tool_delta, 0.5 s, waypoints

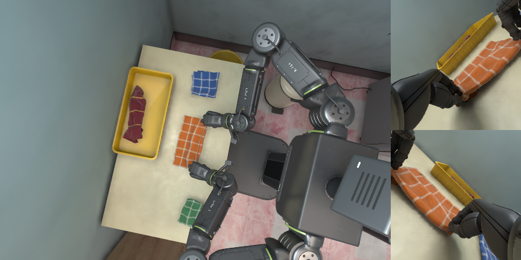R 48 960 103, -22 98 4, -96 -22 16, 0, tips 14 36 104, 18 43 106, 6 41 105, -10 38 102, -23 40 92. L -1 959 -78, -20 98 8, 91 21 -37, 0, tips 11 -36 104, 18 -44 106, 2 -43 106, -11 -38 102, -23 -40 92. Base. Camera 995, 0 100 8, 100 0 0

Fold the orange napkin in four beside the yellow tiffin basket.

R501485507t503528484i498483492m499492496r500500500l500500500 L502515507501499500500t506471484i498517492m502510495r500500500l500499500 B500500500
